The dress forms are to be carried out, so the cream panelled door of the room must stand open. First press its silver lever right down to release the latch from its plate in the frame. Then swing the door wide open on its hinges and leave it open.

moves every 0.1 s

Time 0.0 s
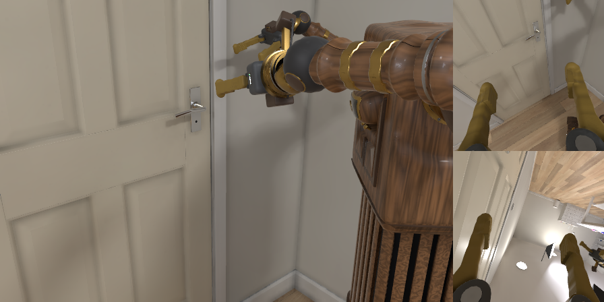C522 R517550573424536447560510421100e629567598 L513543443470533589594497533100e577516331

R503499500 L504499499
R500494500502501500500 L506496493499500502500
R495488502506503499500 L510494486499502503500
R490481504512506498500 L518489474498505506500
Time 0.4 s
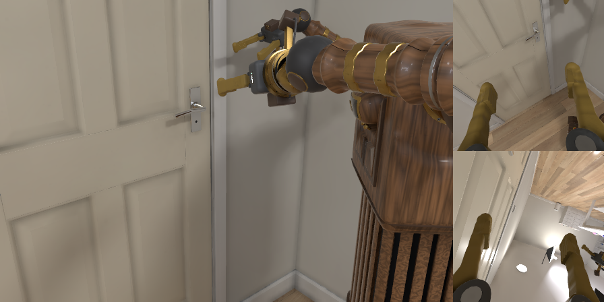C522 R516549574423539449559512420100e629566598 L514543441470533589595499532100e578518330

R486475505517508497500 L525485463498507509500e521548484
R483474505520509497500 L528481456498509512500e523559484
R482476505522510497500 L530481452498509513500
R482480504522511497500 L530481450497509513500
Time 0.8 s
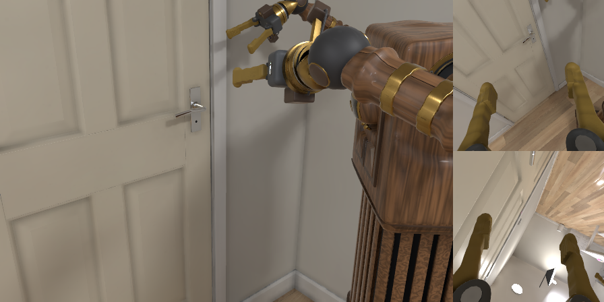C522 R510541576420551467551528419100e622554602 L521537427474531591596512524100e588539324

R482484502522511497500 L531481451497510512500
R483488500523510497500 L531480451497511512500e517523500
R483492498523510497500 L531480452497511513500e514514501
R484498497523510497500 L531479452497511513500e513508500
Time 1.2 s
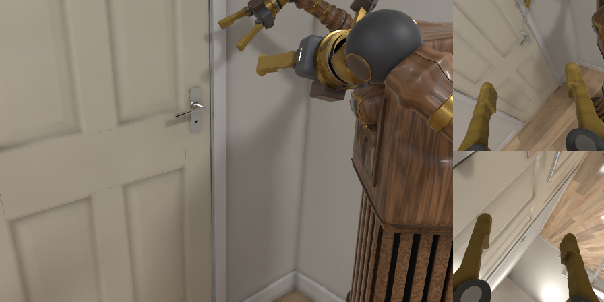C522 R503538576420559491543547423100e615541604 L530532411479531593595527513100e598554325

R485503495522510498500 L532479452497511513500e510505500
R485508493523510498500 L532479452498511513500e507499500
R485513491523509498500 L531479452498511513500
R486518489523509498500 L530479452498511513500
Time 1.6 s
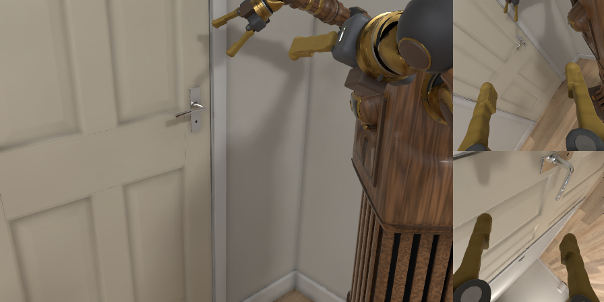C522 R498541574422561516537565433100e607530603 L539525396484531594591541502100e603560326

R486523488523509499492 L530478452497511513500
R487528486523509499500 L528480456497511511500e496487497
R487534485523509499486 L524483464498509509500e497483496
R487540482523509499500 L517488475499507506500
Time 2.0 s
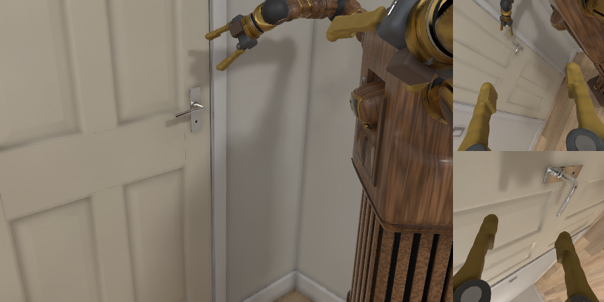C522 R493551569426555539532580449086e595518600 L547520382490532594585551492100e605560326

R486545482523508500491
R486550480523508501500
R485555480523508502490 L503498499500501501500
R485560480523508503500
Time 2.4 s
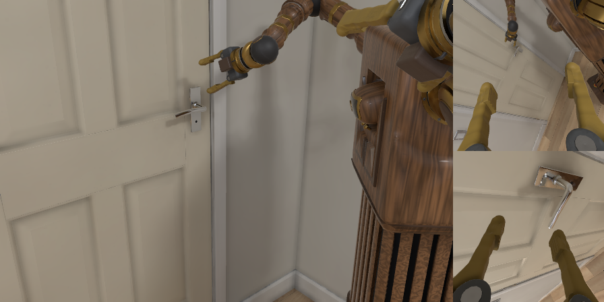C522 R488565564430543556528590466068e573512588 L549519380491532594584553490100e605559326

R484563481523508504487
R481563486522508505500e423548440
R478562492521508507500e434559440
R478552501517507508500e452557450
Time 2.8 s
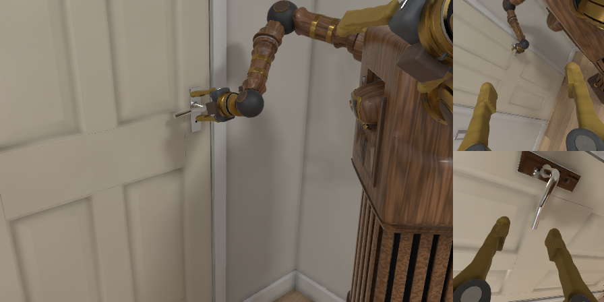C522 R480588559435520573519598490055e548523570 L549519380491532594584553490100e605560326

R480536508513505509500e469548464
R486519511508503507500e483533478
hold
R498502505
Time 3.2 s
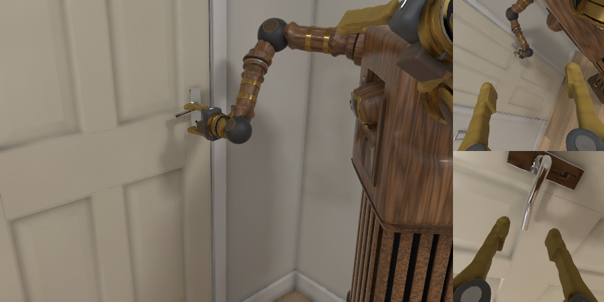C522 R475595562437509577512599499055e541534562 L549519380491532594584553490100e605560326

hold
R501499501
hold
hold
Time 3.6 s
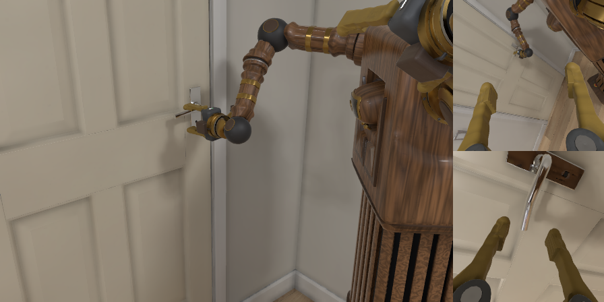C522 R475595562436509577512599499055e541534562 L549519380491532594584553489100e605560326

hold
R503498500 L503497500
R504498501 L504497500
hold
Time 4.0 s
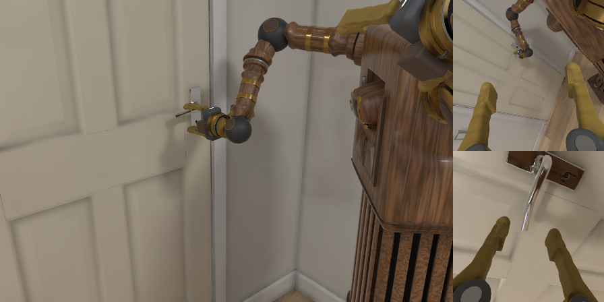C522 R475595562436509577512599498055e541534563 L549519380491532594584553489100e605559326

L504498500
hold
hold
R494499510500500500495
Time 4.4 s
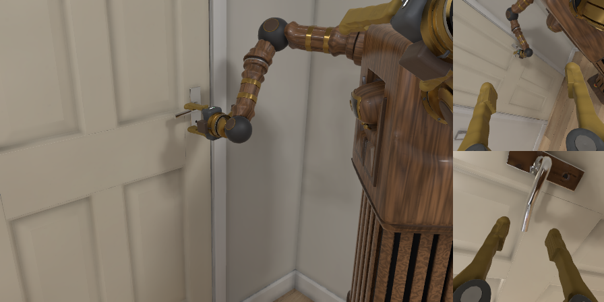C522 R475595562436509577512599498055e542534563 L549519380491532594584553489100e605560326

R487499520500500500493
R482499526
R483500525500500500494 L502498500
R486500519
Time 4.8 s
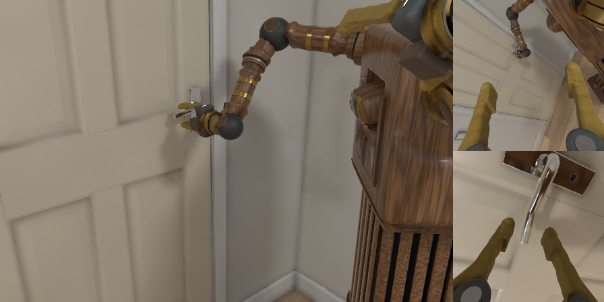C522 R469595570437509577512599498042e543534565 L549519380491532594584553490100e605560326

R490500515500500500460
R495500510500500500460
R498500506500500500468
hold
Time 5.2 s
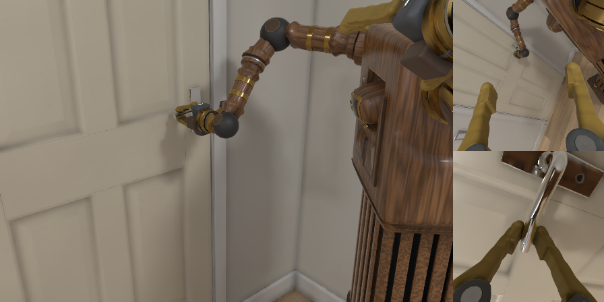C522 R467595573436509577512599499014e543534565 L549519380491532594584553490100e605559326

hold
hold
R501506503503500497500
R502513503506500493500
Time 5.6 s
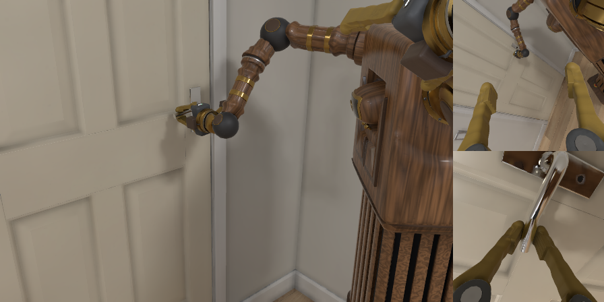C522 R467595573436508577513599501014e543534565 L549518380491532594584554490100e605559326

R503520504510500487500
R505525505513501483500
R507527507514501481500
R510527507515501481500
